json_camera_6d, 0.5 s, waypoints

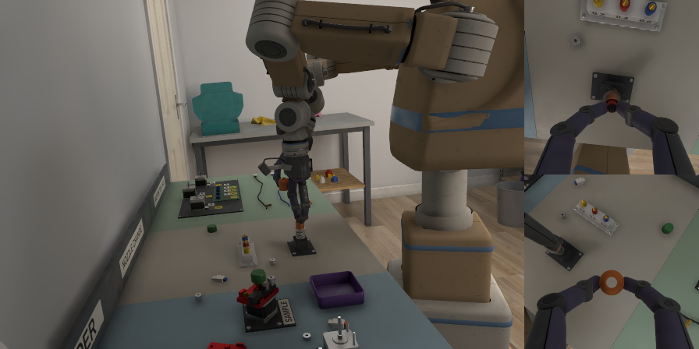R 60 23 1110, -30 95 -9, -64 -13 76, 21, tips 0 -19 145, 0 18 145. L 87 97 985, 8 97 25, -27 -22 94, 8, tips 0 13 146, 0 -12 146. Base. Camera 426, -8 -97 -25
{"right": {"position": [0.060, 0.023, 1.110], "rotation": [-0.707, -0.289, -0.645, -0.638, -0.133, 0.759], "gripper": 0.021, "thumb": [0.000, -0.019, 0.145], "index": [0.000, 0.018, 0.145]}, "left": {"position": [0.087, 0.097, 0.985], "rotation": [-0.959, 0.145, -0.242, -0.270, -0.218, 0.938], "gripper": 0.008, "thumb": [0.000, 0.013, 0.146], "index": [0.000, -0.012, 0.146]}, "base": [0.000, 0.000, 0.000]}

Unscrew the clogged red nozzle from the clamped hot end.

{"right": {"position": [0.061, 0.023, 1.110], "rotation": [-0.707, -0.289, -0.645, -0.638, -0.132, 0.759], "gripper": 0.007, "thumb": [0.000, 0.014, 0.126], "index": [0.000, -0.032, 0.105]}, "left": {"position": [0.087, 0.097, 0.985], "rotation": [-0.229, 0.257, -0.939, -0.971, 0.014, 0.240], "gripper": 0.000, "thumb": [0.000, -0.002, 0.139], "index": [0.000, 0.010, 0.135]}, "base": [0.000, 0.000, 0.000]}
